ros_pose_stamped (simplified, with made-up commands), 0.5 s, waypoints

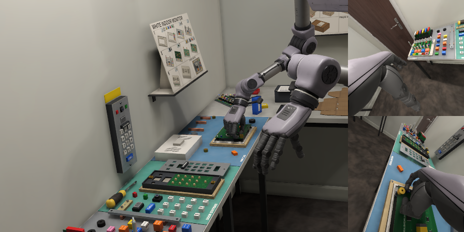R 293 -335 30, 0 0 -100, 89 46 0, 8, tips 15 30 108, 22 63 110, 5 43 75, -11 40 66, -27 38 59. L 592 423 282, 0 0 -100, -100 0 0, 96, tips 15 12 123, 26 -105 124, 5 -106 125, -16 -106 122, -40 -102 103. Base. Camera 1112 1197 706, -31 -90 -30, -93 36 -11
right_pose: {position: {x: 0.2931, y: -0.3347, z: 0.0297}, orientation: {x: -0.522, y: -0.853, z: -0.001, w: 0.002}}
right_gripper: {position: 0.0080}
right_thumb: {thumb_x: 0.0153, thumb_y: 0.0301, thumb_z: 0.1081}
right_index: {index_x: 0.0223, index_y: 0.0627, index_z: 0.1097}
right_middle: {middle_x: 0.0050, middle_y: 0.0435, middle_z: 0.0745}
right_ring: {ring_x: -0.0113, ring_y: 0.0405, ring_z: 0.0660}
right_little: {little_x: -0.0271, little_y: 0.0380, little_z: 0.0590}
left_pose: {position: {x: 0.5921, y: 0.4226, z: 0.2817}, orientation: {x: 0.707, y: -0.707, z: 0.001, w: 0.001}}
left_gripper: {position: 0.0960}
left_thumb: {thumb_x: 0.0150, thumb_y: 0.0120, thumb_z: 0.1231}
left_index: {index_x: 0.0259, index_y: -0.1054, index_z: 0.1244}
left_middle: {middle_x: 0.0050, middle_y: -0.1062, middle_z: 0.1253}
left_ring: {ring_x: -0.0161, ring_y: -0.1064, ring_z: 0.1217}
left_little: {little_x: -0.0397, little_y: -0.1020, little_z: 0.1032}
base: {forward: 0.0000, left: 0.0000, turn_left: 0.000}

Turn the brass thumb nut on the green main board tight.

right_pose: {position: {x: 0.2820, y: -0.3071, z: 0.0304}, orientation: {x: -0.523, y: -0.853, z: -0.002, w: 0.002}}
right_gripper: {position: 0.0079}
right_thumb: {thumb_x: 0.0157, thumb_y: 0.0302, thumb_z: 0.1081}
right_index: {index_x: 0.0221, index_y: 0.0632, index_z: 0.1098}
right_middle: {middle_x: 0.0050, middle_y: 0.0435, middle_z: 0.0737}
right_ring: {ring_x: -0.0115, ring_y: 0.0404, ring_z: 0.0657}
right_little: {little_x: -0.0275, little_y: 0.0381, little_z: 0.0585}
left_pose: {position: {x: 0.5925, y: 0.4246, z: 0.2828}, orientation: {x: 0.707, y: -0.707, z: 0.000, w: 0.000}}
